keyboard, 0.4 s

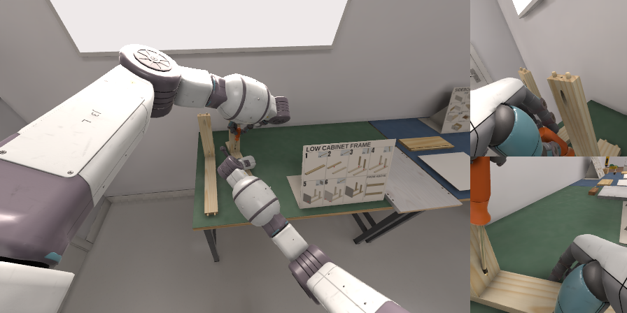R 38 718 628, -19 84 51, 94 1 34, 34, tips 22 20 153, 22 94 154, 9 55 79. L 21 514 676, -17 94 29, 95 24 -19, 10, tips 25 -44 152, 35 -77 155, 8 -72 153. Base. Head 2 46. Camera 1538, 0 72 70, 100 0 0

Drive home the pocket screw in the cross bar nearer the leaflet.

R> x15 L> s1 k4 e32 j10 x10 thumb -1 0 -1
